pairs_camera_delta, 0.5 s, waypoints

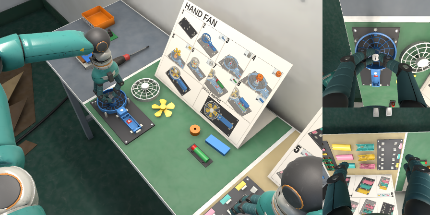R 204 242 561, 5 62 79, -65 -58 49, 126, tips 0 -75 146, 12 74 147, -12 74 147. L -173 -41 1015, 3 63 77, 81 -47 35, 7, tips 0 12 145, 12 -11 146, -12 -13 146. Base. Camera 814, -5 -62 -79

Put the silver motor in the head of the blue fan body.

R: position x=+0 y=+0 z=+0 | L: position x=+1 y=+7 z=+9 rotation rx=+0.1 ry=+0.0 rz=+0.0 grip=-7 thumb thumb_x=+0 thumb_y=-12 thumb_z=-5 index index_x=+0 index_y=+8 index_z=-3 middle middle_x=+0 middle_y=+10 middle_z=-4 | base forward=+0 left=+0 turn_left=+0.0
